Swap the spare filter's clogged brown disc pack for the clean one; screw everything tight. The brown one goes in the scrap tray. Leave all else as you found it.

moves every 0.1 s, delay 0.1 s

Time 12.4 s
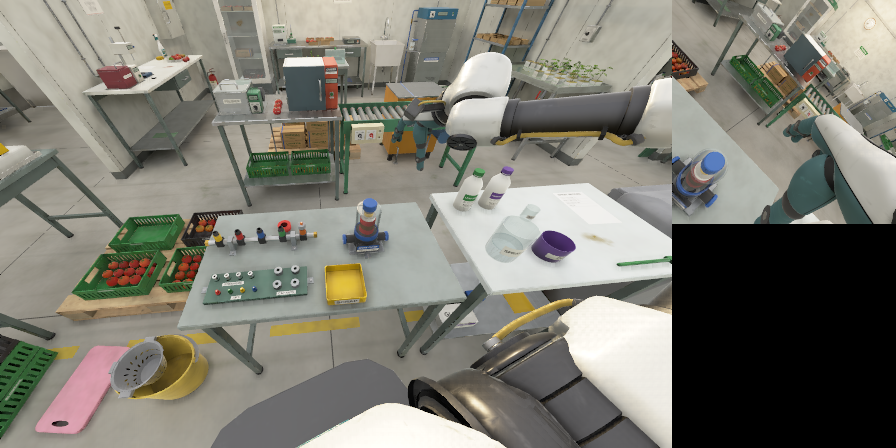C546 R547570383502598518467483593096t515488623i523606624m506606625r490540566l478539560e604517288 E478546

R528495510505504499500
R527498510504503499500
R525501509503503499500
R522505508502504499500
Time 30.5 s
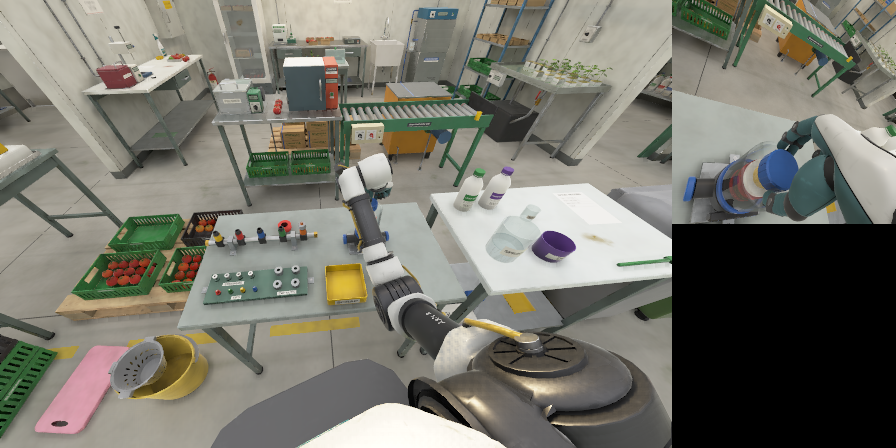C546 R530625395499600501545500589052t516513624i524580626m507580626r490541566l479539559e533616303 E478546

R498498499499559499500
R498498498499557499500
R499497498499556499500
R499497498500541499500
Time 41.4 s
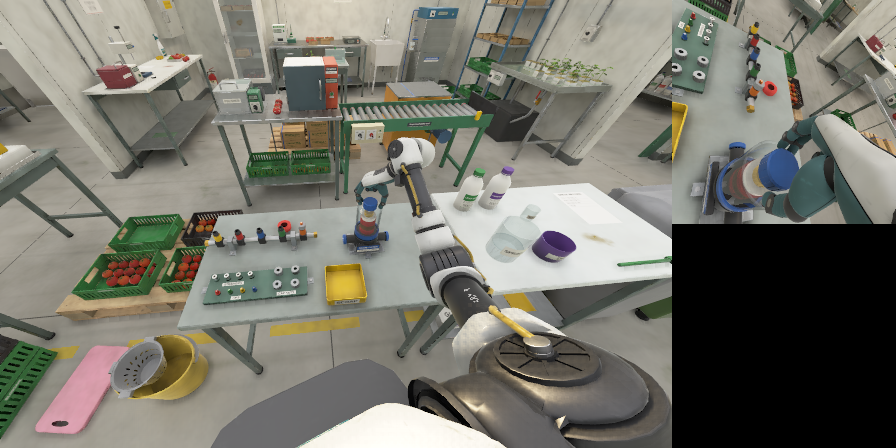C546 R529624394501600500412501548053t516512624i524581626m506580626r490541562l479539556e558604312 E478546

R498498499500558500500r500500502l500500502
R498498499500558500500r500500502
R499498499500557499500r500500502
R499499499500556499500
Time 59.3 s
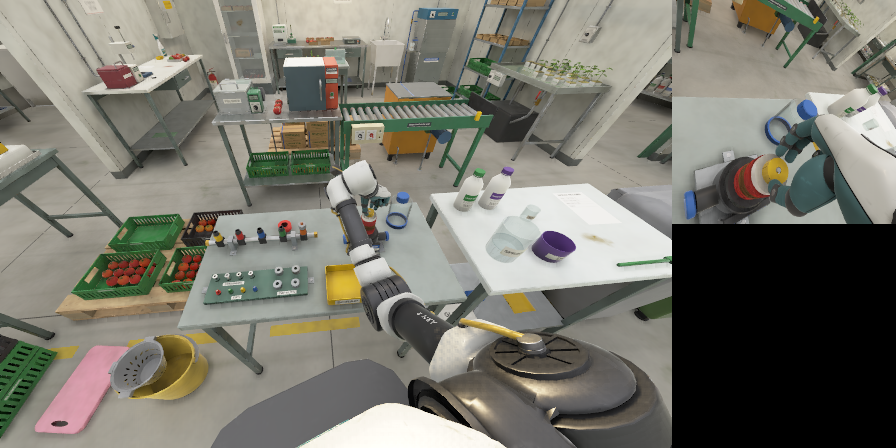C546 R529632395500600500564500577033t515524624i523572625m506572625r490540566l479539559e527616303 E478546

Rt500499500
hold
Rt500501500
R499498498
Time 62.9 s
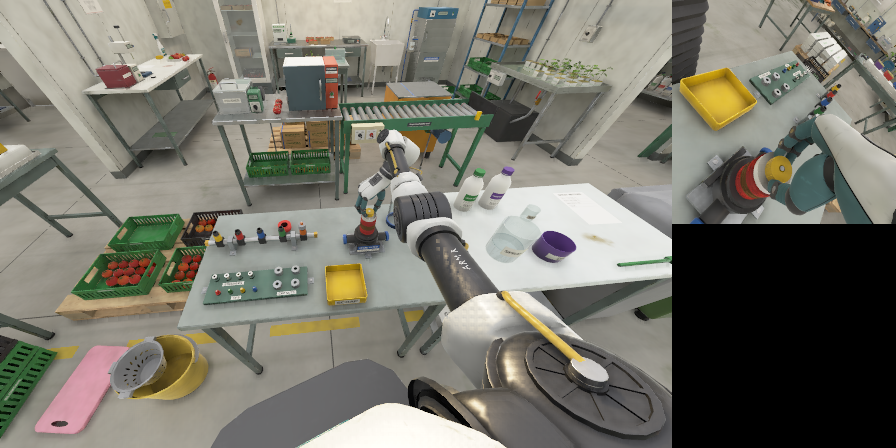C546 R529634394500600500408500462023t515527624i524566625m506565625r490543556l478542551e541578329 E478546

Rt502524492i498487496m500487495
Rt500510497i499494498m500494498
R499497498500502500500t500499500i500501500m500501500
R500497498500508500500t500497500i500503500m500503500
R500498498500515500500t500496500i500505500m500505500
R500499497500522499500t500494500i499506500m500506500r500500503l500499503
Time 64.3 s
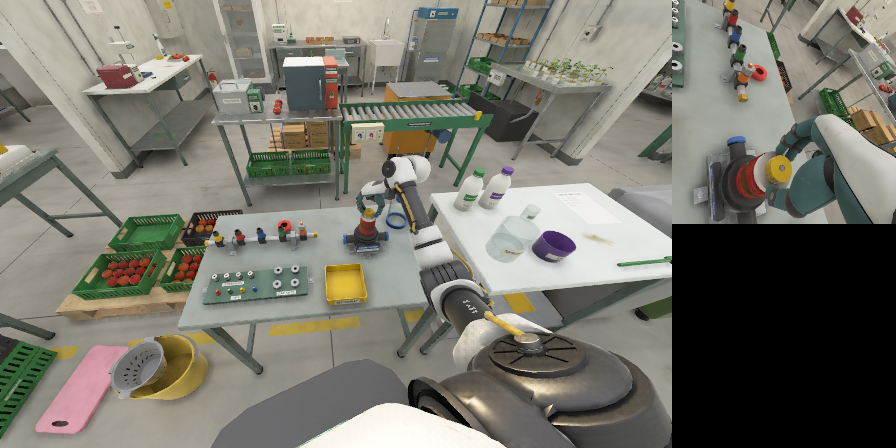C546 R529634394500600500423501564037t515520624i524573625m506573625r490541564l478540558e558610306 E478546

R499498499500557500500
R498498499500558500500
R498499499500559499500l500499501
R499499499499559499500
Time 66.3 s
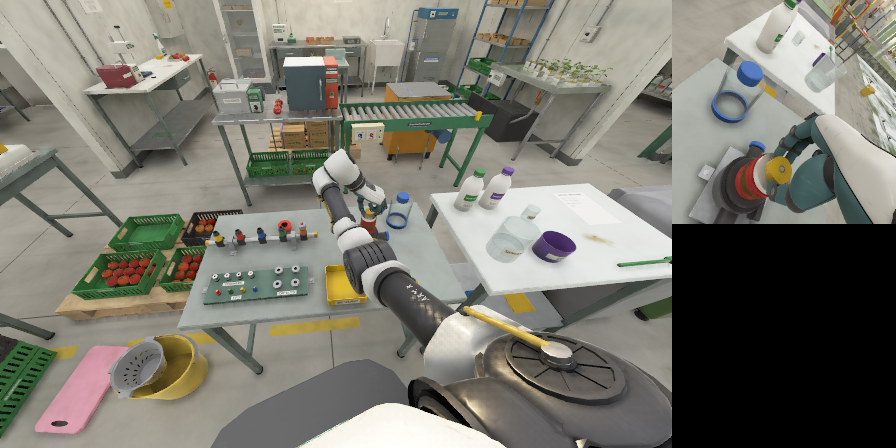C546 R529634394500600500600500504028t515525625i524567625m506567626r490541566l478539560e517600315 E478546

R499498498500489500500t501515497i499496499m500496498r500500498l500500499
R498499499500479500500t502526492i499492497m500492496r500500497l501500497
R499499499500463500500t502531489i498487495m500488494
R500498499500450500500i498486495m500487494r500500497l501501497
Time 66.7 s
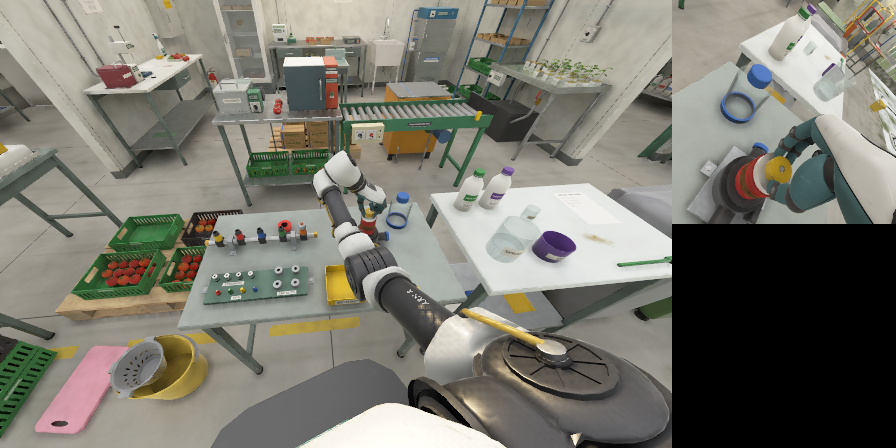C546 R529634394500600500598500520024t516527625i524567626m506566625r490541565l478539558e518604312 E478546

R501498499501443500500i498485496m500486495r500500497l501501497
R501498499501442500500i498485496
R500498499500441500500r500500497l500500498
R500498499500441500500
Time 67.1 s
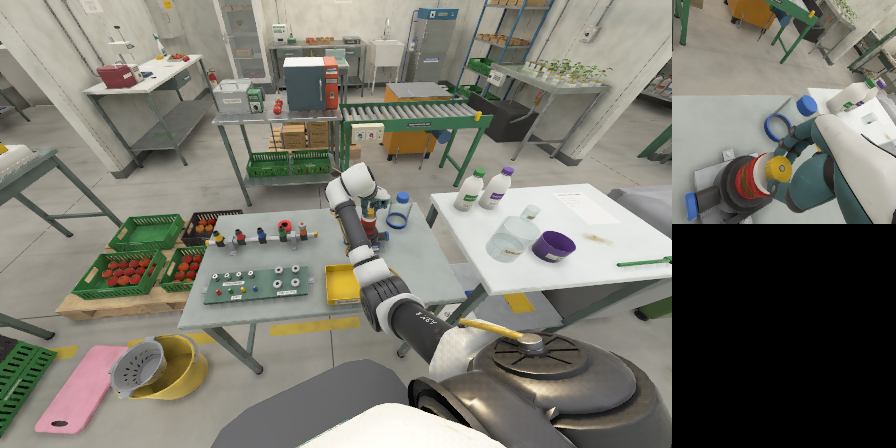C546 R530634394500600500558500581023t516527624i524566625m506565625r490541561l479540555e528617302 E478546

R499498499500441500500r500501497l500500498
R499498499500442501500
R499498499500442501500
R499498499500441501500r500501498l500501499
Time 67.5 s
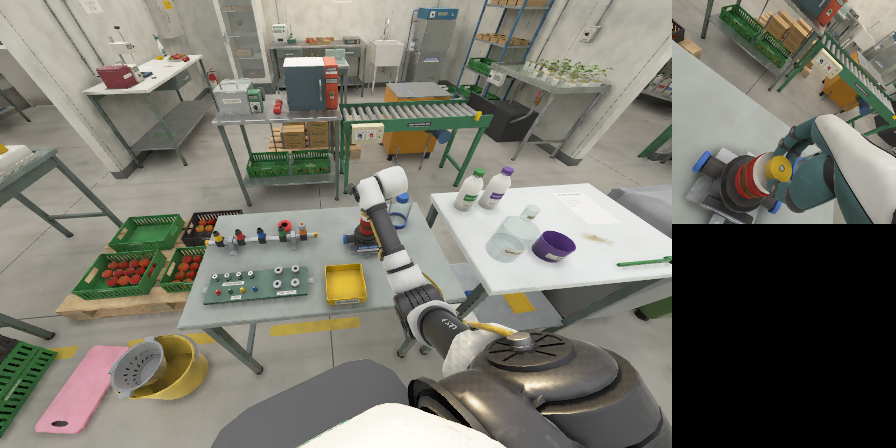C546 R529634394501600500481500598023t517528624i524567625m506565625r490541558l479540553e547618300 E478546

R499498499499442501500
R499498499499443501500
R499498499499447501500t500528489r499501499l500501499
R499498499500449500500
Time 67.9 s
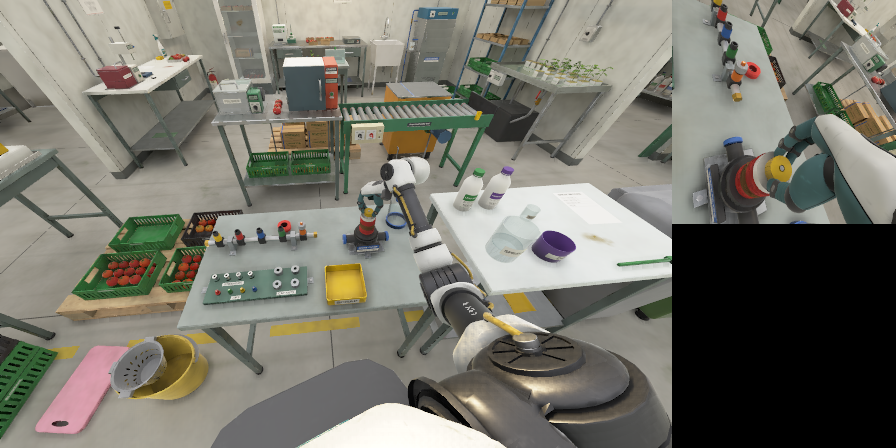C546 R529634394500600500415500553023t517528624i524567625m506565625r490542557l479541552e558608308 E478546

R499498498500457500500
R499498498500469500500
R499498498500478500500
R499498498500482500500
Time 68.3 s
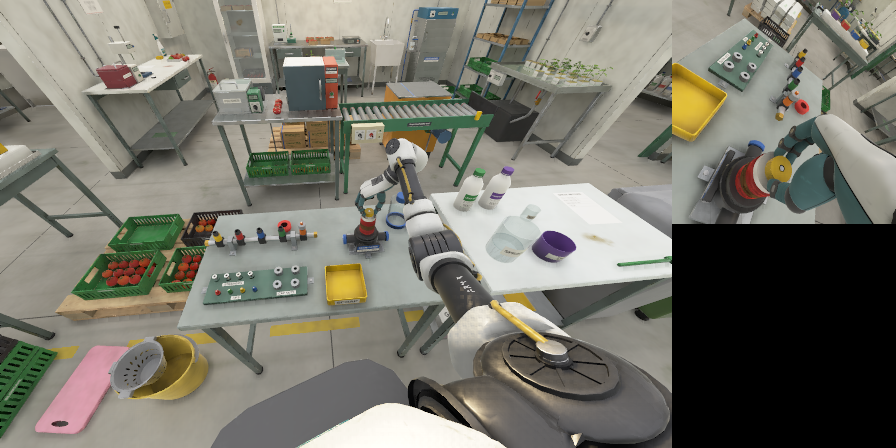C546 R529634394500600500400500496023t516528624i524566625m506565625r490543556l478542551e551595320 E478546

R500498498500482500500
R499498498500483500500
R499498498500484499500
R499498497500489499500
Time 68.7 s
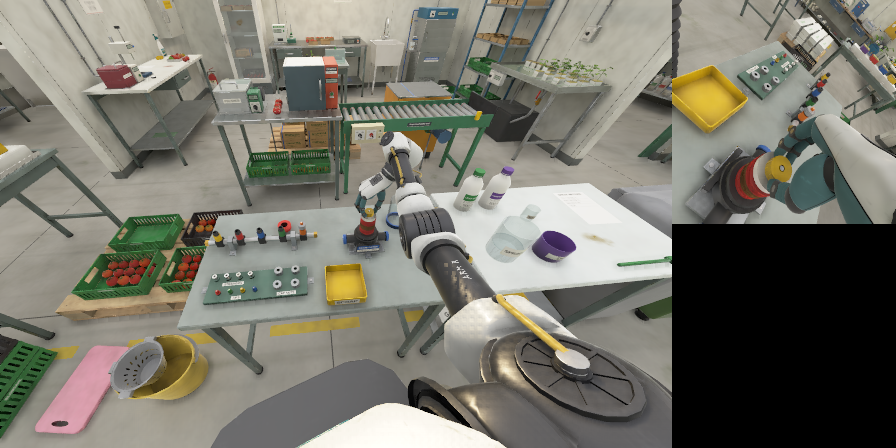C546 R529634394499600500404499471023t516528624i524566625m506565625r490543556l478542551e544584327 E478546

hold
R500498497501499500500
hold
hold
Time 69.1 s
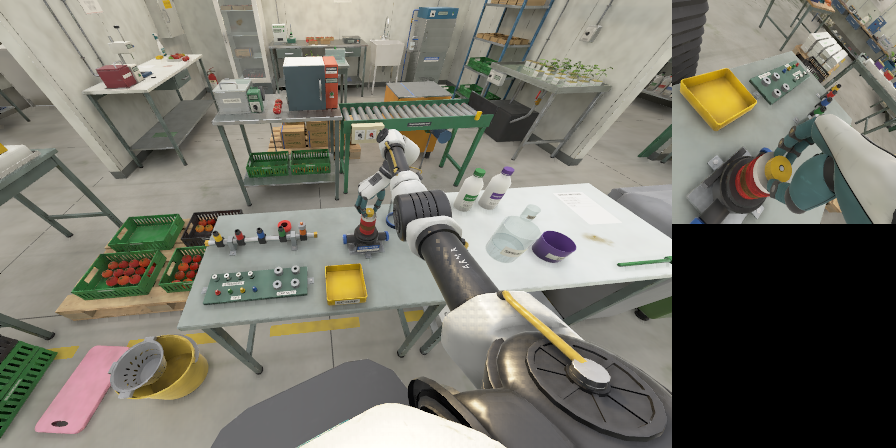C546 R529633394500600500408500462023t516527624i524566625m506565625r490543556l478542551e541577329 E478546

hold
hold
R499498497500501500500t499521494i498489497m500490496
R499498498500503500500t500507498i499496499m500496499
R500498498500509500500t500499500i500501500m500501500
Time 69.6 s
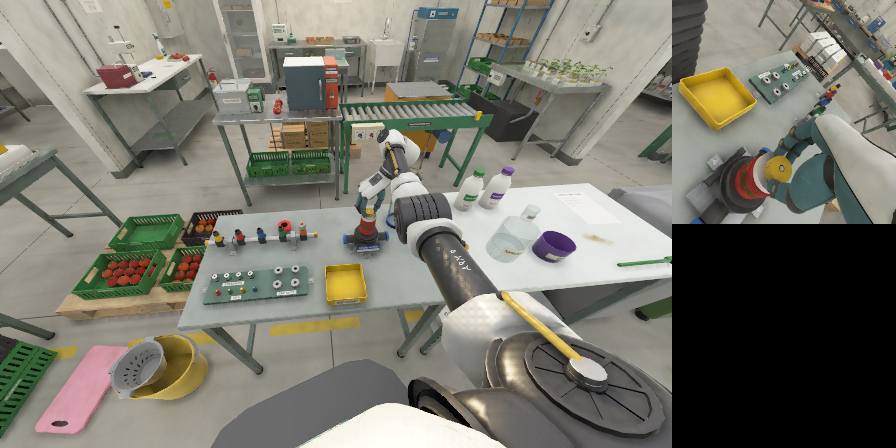C546 R529633394500600500407500463024t516527624i524567625m506565625r490543556l478542551e542578329 E478546

R500498498500515499500t500497500i500503500m500503500
R500498498500523499500t500496500i500505500m500505500
R500498498500530500500t500494500i500507500m500506500r500500503l500498504
R500498497501533500500i500503500m500505500r500499504l500499503
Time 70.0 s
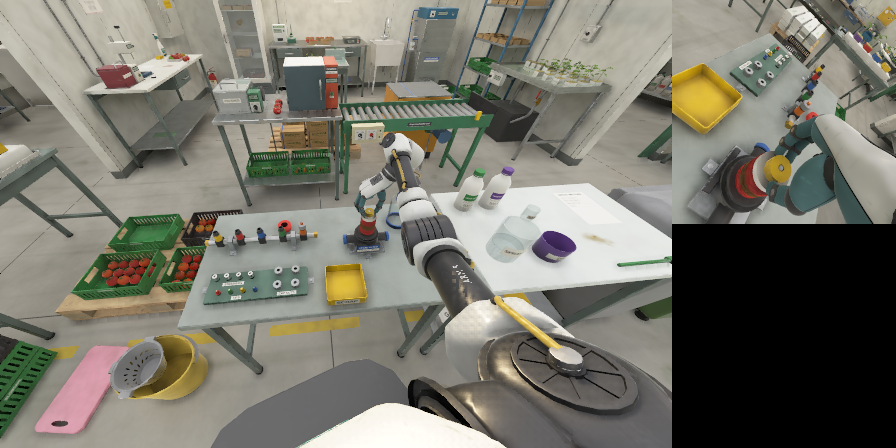C546 R529633395501600500401501487032t516523624i524571626m506570626r490543556l478542551e547589324 E478546

R499498497501537500500t499498500m500502500r500498507l501498506
R498498497500544501500l501499504
R498498498500551501500r500500503l500500503
R498498498500554500500t500501500r500500502l500500502
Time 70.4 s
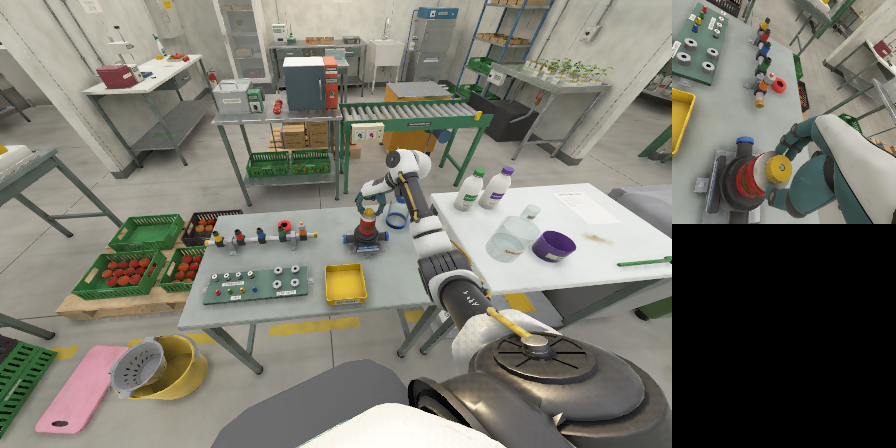C546 R529633394500600500409500542038t515520624i524573626m506573626r490541563l479539557e557605312 E478546

R498498499500556500500r500500502
R498498499500556500500
R498499499501557500500l501500501
R499499499500558499500r500499501
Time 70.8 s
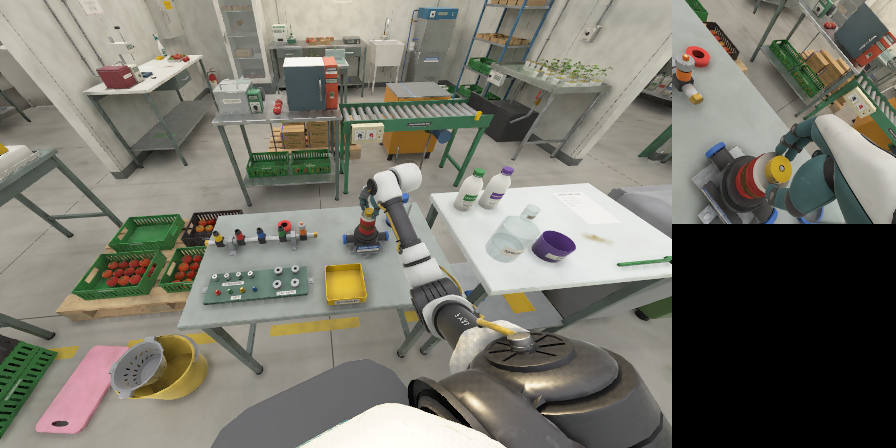C546 R529633394499600500466500594037t515521624i524573626m506573626r490541565l478539559e553616301 E478546

R499499499500559499500
R499498499500559499500
R499498499499559499500
R499498499499560499500
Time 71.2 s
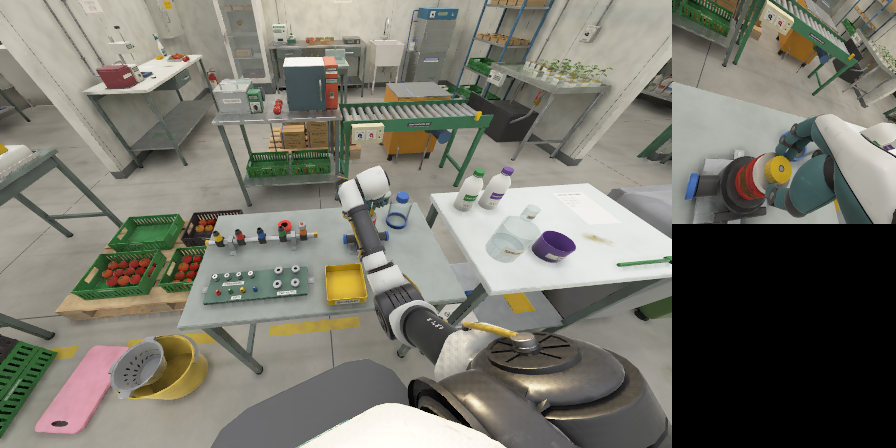C546 R530634394499600501546500589037t515521624i524573626m506573626r490540566l479539559e534619300 E478546

R499498499499559499500
R498498499499557499500
R499497499499554499500
R499497498500540499500
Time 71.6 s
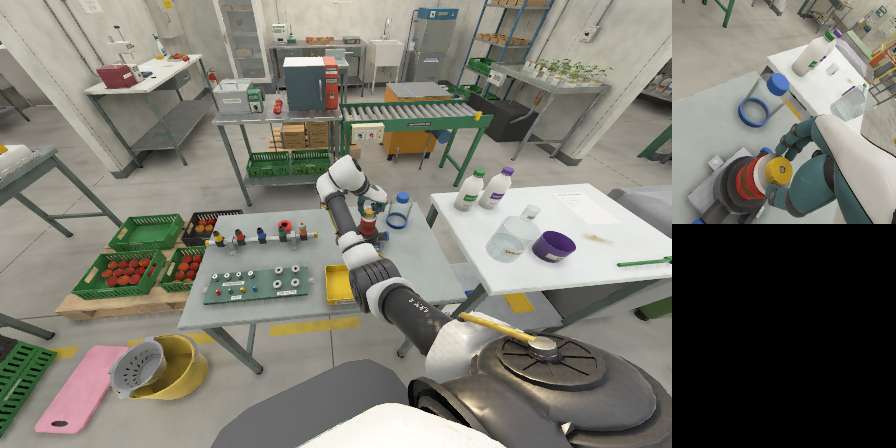C546 R529634395500600500596500528037t515521624i524573626m506573626r490540566l479539559e520608309 E478546

R500497497500520499500
hold
hold
hold
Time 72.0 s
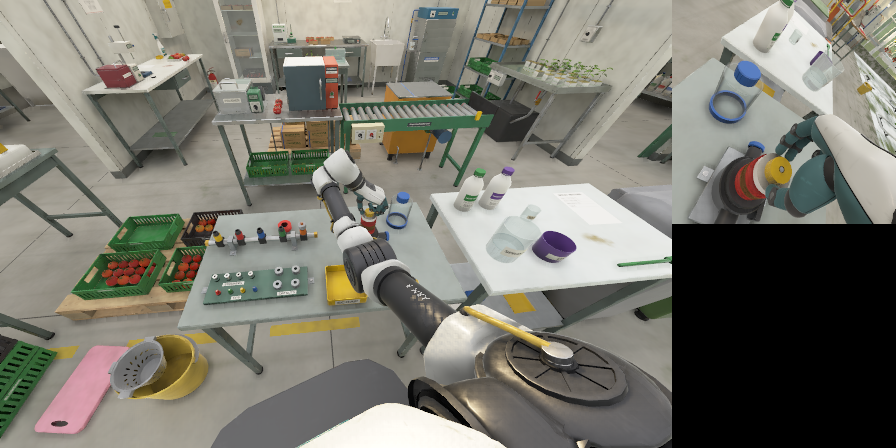C546 R530633394501600500600499501037t515521624i524573626m506573626r490540566l479539559e517599315 E478546

R499498499500499500500t500505500i500494500m500494500
R499498499500498500500
R499498499500498500500t500505500i500494500m500494500
R499499499500498500500t500501500i500494500m500494500
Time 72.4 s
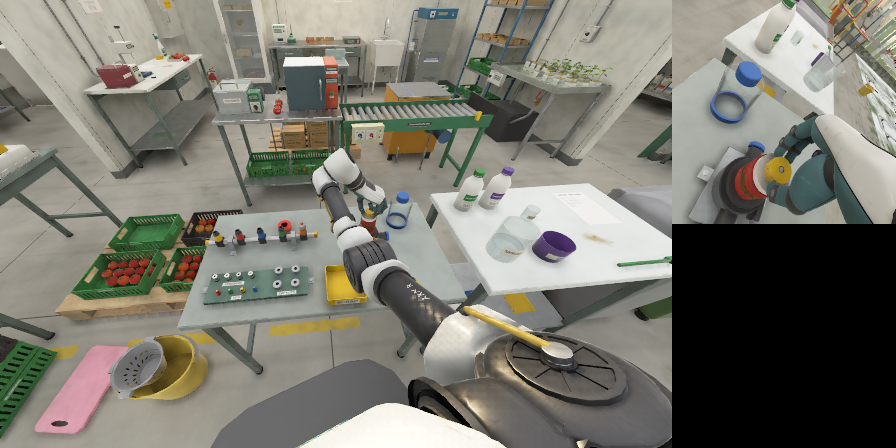C546 R529633394500600500600500503028t515524624i524568626m506568626r490540566l479539559e517599315 E478546

R500498499500498500500t500499500i500494500m500497500
R500498498500496500500t500506499i499497499m500497499
R499499498500489501500t501518495i499493497m500493496r500501498l500500498
R498499499500479501500t502527491i498490496m500490495r500500497
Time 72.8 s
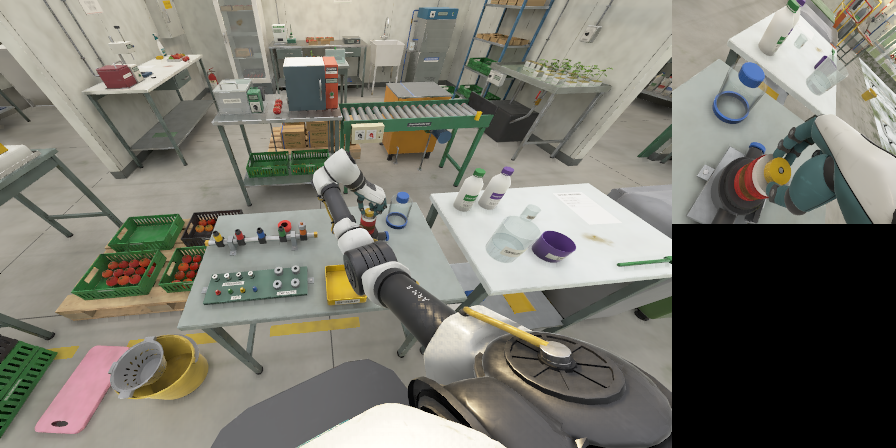C546 R530633394500600500600500508026t516524625i524565626m506565626r490540566l479539559e517600315 E478546

R499498499501463500500t501521494i499491497m500491496l501500497
R500498499501450500500t501519495r500500497
R500498498501443500500r500500497l501501498
R500498499500442500500t502520494i498490497l500500498
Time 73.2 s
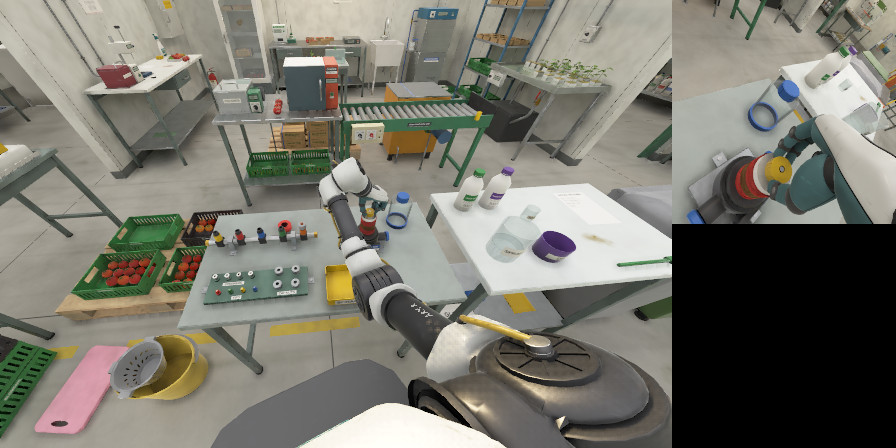C546 R529633394499600500580500559024t515527624i524565625m506566625r490540562l479539556e522611306 E478546

R500498499500441500500t502523493i498488497m499489496r500500497l500500498
R499498499500442500500t502526491i498487496m499488495l500500498
R499498499501441500500t502527491i498486496m499487495r500501497l500501498
R499498499500441500500l500501498
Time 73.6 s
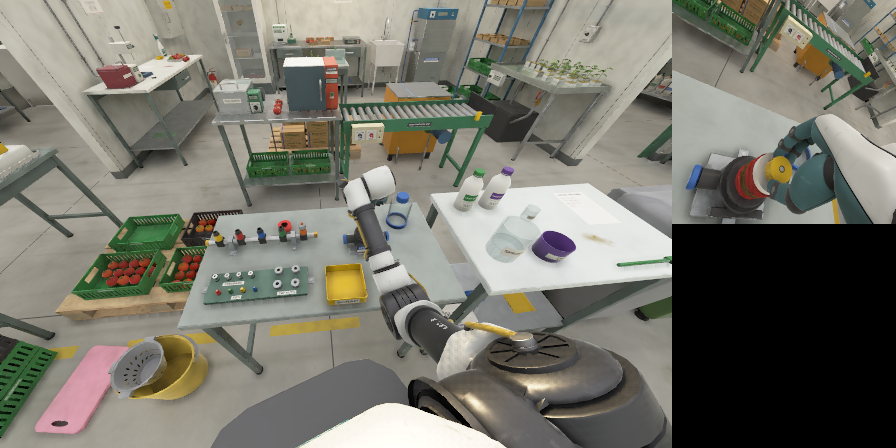C546 R529633395500600500511500599023t516527624i524565625m506565625r490540559l479540554e537619300 E478546

R500498498500441500500m500488495r500501498l500501498
R500498498500442501500
R500498499499443501500
R500498499499444501500r500501499l500501499
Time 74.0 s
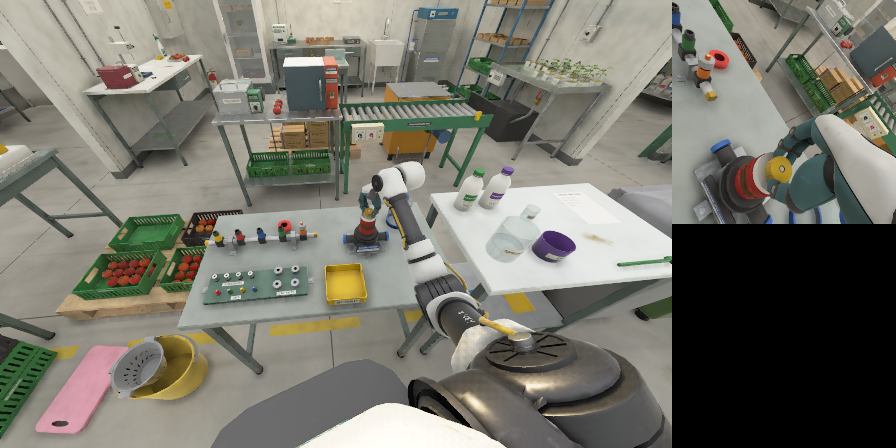C546 R529633394501600500435500576023t516527624i524565625m505565625r490541557l478541551e556614303 E478546

R499498499499446501500
R500498499500449500500
R500498498500457500500t501526490r499502499
R500498498500469500500
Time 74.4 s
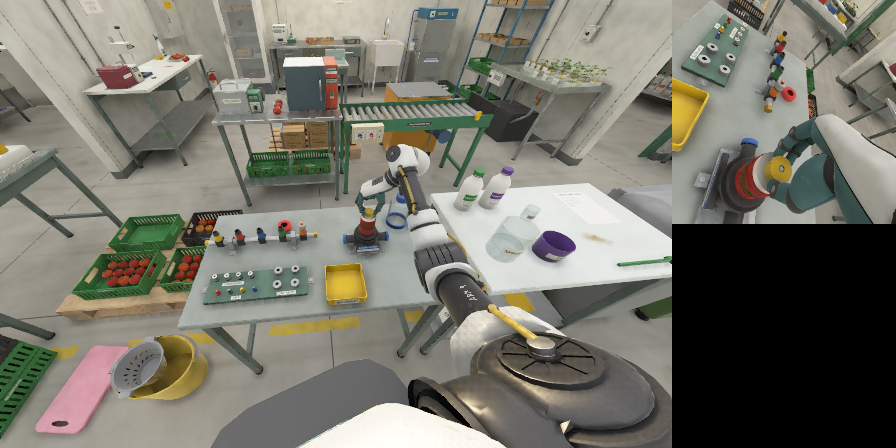C546 R529633395500600501401500512023t516527624i524565625m506565625r490542556l478542551e555601315 E478546

R500498498499478500500
R500498498499481500500t500523492i498487496m500489496
R500498498500482500500t500521493i498489496m500490496
R500498498500482500500t499518495i498490497m500492497
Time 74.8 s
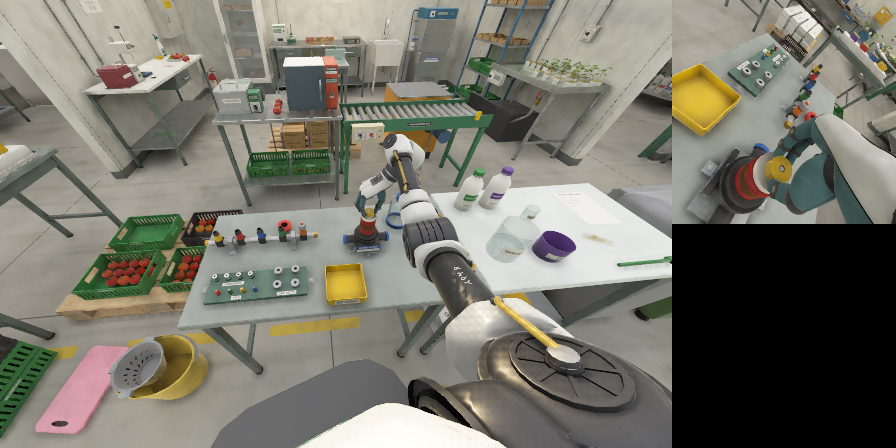C546 R529633394500600500402500480023t516527624i524565625m506565625r490543556l478542551e548590323 E478546

R499498498500483499500
R499498498500489499500t500520493i498488496m500490496
Rt501523492i498486495m500488495
Rt501526491i498485495m500487495
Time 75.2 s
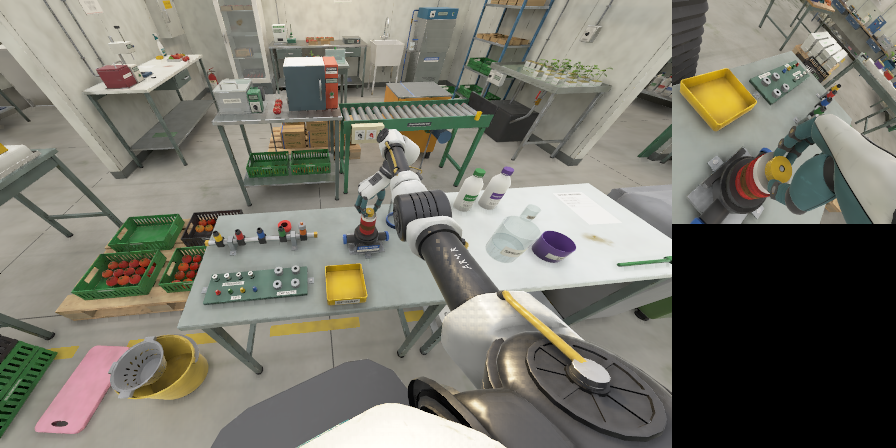C546 R529633394500600499408500462023t515527624i524566625m506565625r490543556l478542551e541577330 E478546

hold
Rt501525492i498486496m500488496
Rt500512497i499494498m500494498
R499498497500502500500t500499500i499500500m499500500
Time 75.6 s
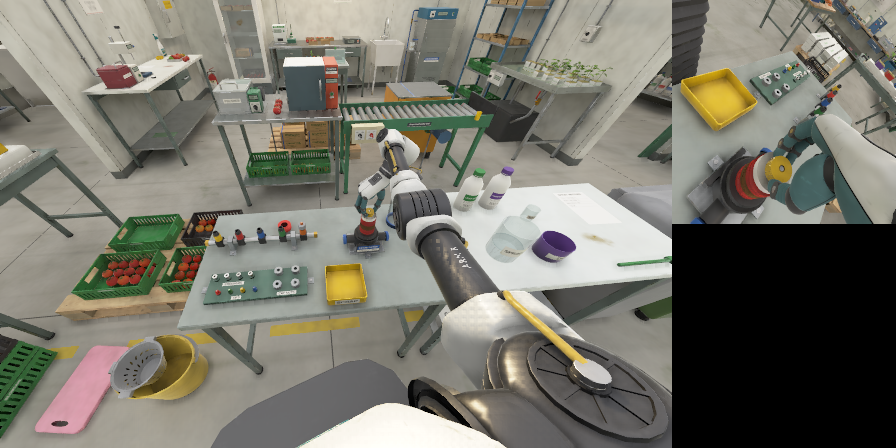C546 R529633395500600500408500462023t515527624i525565625m506565625r490543556l478542551e541576330 E478546

R500498498500507500500t500498500i500502500m500502500
R500498498500513500500t500496500i500504500m500504500
R500498498501520500500t500495500i500506500m501506500r500498502l501499502
R499498497501527500500t500496500i499505500m501506500r500499504l500499503
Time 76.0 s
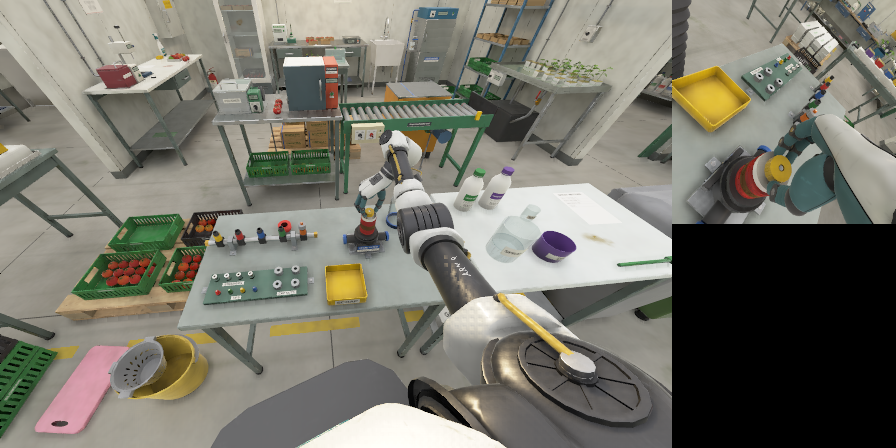C546 R529633394500600500404500473030t515524624i525569625m506569625r490543556l478542551e544584327 E478546

R500498497500532500500m500503500r500498507l501498506
R499498497500535500500i500501500m500501500l500499504
R499498498500541500500r500500504
R498499498500549500500r500500502l500500502
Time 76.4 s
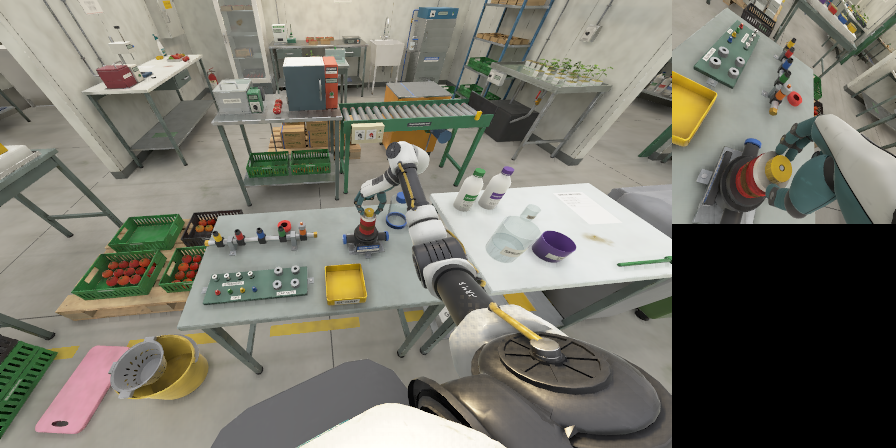C546 R529633394501600500402501519037t515521624i524573625m506573625r490541562l478540556e553599317 E478546

R498498498501553501500r500500502
R498498498501556501500r500500502
R499498499500557501500r500500502l501500501
R499498500500557500500r500499501l501500501
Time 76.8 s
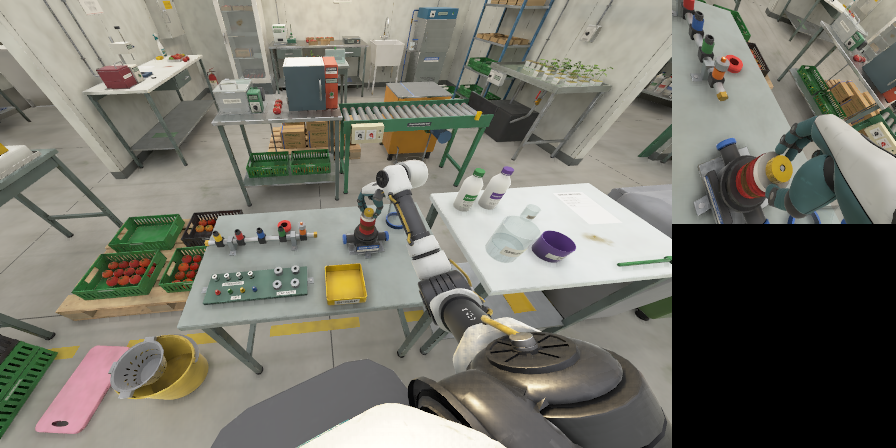C546 R529633394500600500441500581037t515521624i524573625m506573625r490541565l478540558e558613304 E478546

R498498499500557499500r500499501
R498499499500559499500l500499501
R499498499500560499500
R499499499499559499500
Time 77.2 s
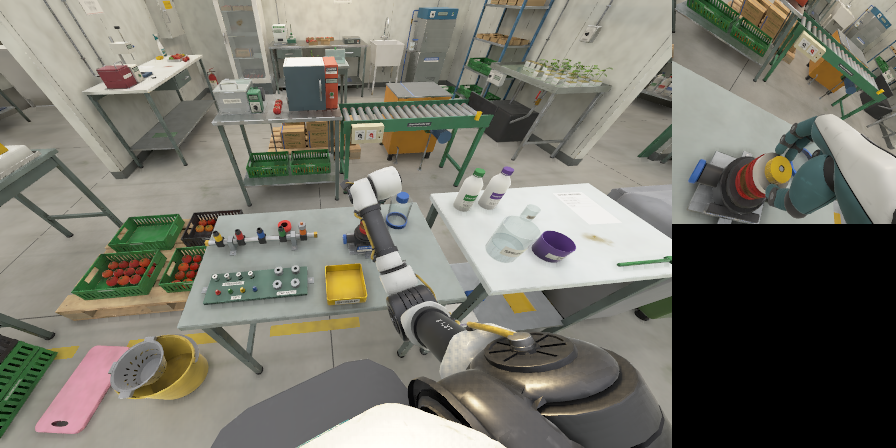C546 R529633394499600500518500598037t515521624i524573625m506573625r490540566l478539559e541620299 E478546

R499498499499560499500
R499498499499560499500
R499498499499558499500
R499498498499555499500
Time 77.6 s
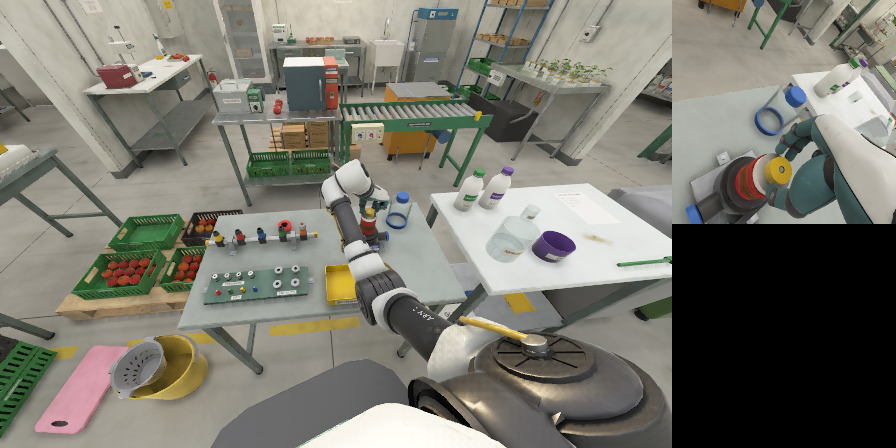C546 R530633395499600500585500552037t515521624i524573625m506573625r490540566l478539559e524613305 E478546

R499497498500546499500
R499497498500528499500
hold
R500498497
